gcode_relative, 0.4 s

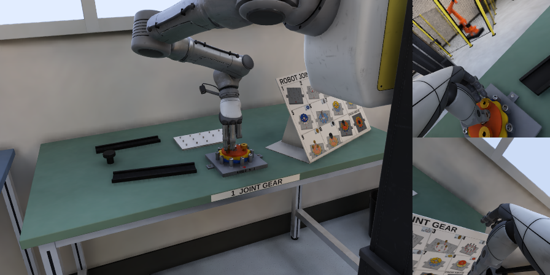R 560 -359 353, 0 0 -100, 100 0 0, 104, tips 9 -10 133, 25 112 135, 7 113 135, -11 113 131. L 491 149 78, 0 1 -100, 96 -27 0, 27, tips 15 -29 134, 26 -73 135, 7 -72 135, -11 -43 71. Base. Camera -458 552 514, 88 -30 -37, -35 -94 -5

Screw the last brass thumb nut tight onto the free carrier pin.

T1 G91 G1 X-0.4 Y0.3 Z0.3
T2 G91 G1 X0.1 Y0.8 Z0.1 A-0.1 B-0.1 C16.9 S27.1
